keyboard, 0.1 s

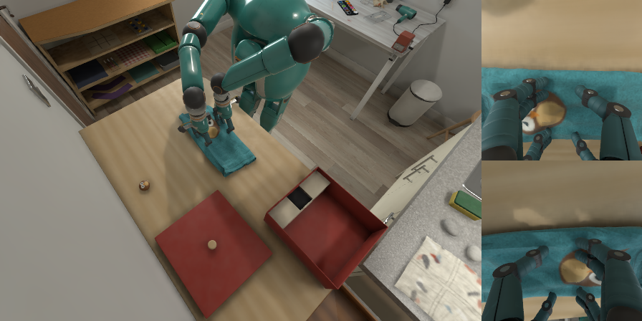R -147 767 534, -1 100 1, -58 -1 81, 40, tips 0 -29 145, 12 28 146, -12 28 146. L -59 767 602, 1 100 0, 57 0 -82, 40, tips 0 29 145, 12 -28 146, -12 -28 146. Base. Camera 799, 1 87 49, 100 -1 0

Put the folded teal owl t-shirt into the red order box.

R> f1 x1 L> f2
